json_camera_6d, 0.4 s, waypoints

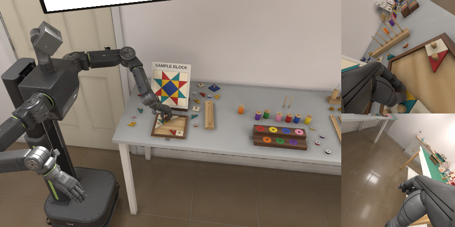R -380 309 1154, 1 76 65, 93 23 -27, 81, tips 13 -10 103, 18 89 104, 3 90 105, -11 90 102, -24 88 86. L -25 36 1762, 1 76 65, -94 22 -25, 4, tips 13 -28 105, 19 -42 106, 5 -48 106, -8 -35 50, -18 -34 46. Base. Camera 1200, -1 -76 -65
{"right": {"position": [-0.380, 0.309, 1.154], "rotation": [0.355, -0.610, 0.709, 0.935, 0.225, -0.275], "gripper": 0.081, "thumb": [0.013, -0.010, 0.103], "index": [0.018, 0.089, 0.104], "middle": [0.003, 0.090, 0.105], "ring": [-0.011, 0.090, 0.102], "little": [-0.024, 0.088, 0.086]}, "left": {"position": [-0.025, 0.036, 1.762], "rotation": [0.337, 0.608, -0.718, -0.941, 0.222, -0.253], "gripper": 0.004, "thumb": [0.013, -0.028, 0.105], "index": [0.019, -0.042, 0.106], "middle": [0.005, -0.048, 0.106], "ring": [-0.008, -0.035, 0.050], "little": [-0.018, -0.034, 0.046]}, "base": [0.000, 0.000, 0.000]}

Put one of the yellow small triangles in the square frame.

{"right": {"position": [-0.380, 0.309, 1.154], "rotation": [0.355, -0.609, 0.710, 0.935, 0.225, -0.275], "gripper": 0.081, "thumb": [0.013, -0.010, 0.103], "index": [0.018, 0.089, 0.104], "middle": [0.003, 0.090, 0.105], "ring": [-0.011, 0.090, 0.102], "little": [-0.024, 0.088, 0.086]}, "left": {"position": [-0.025, 0.036, 1.763], "rotation": [0.337, 0.609, -0.718, -0.941, 0.222, -0.254], "gripper": 0.010, "thumb": [0.013, -0.024, 0.105], "index": [0.019, -0.047, 0.107], "middle": [0.005, -0.051, 0.106], "ring": [-0.008, -0.035, 0.050], "little": [-0.018, -0.034, 0.045]}, "base": [0.000, 0.000, 0.000]}
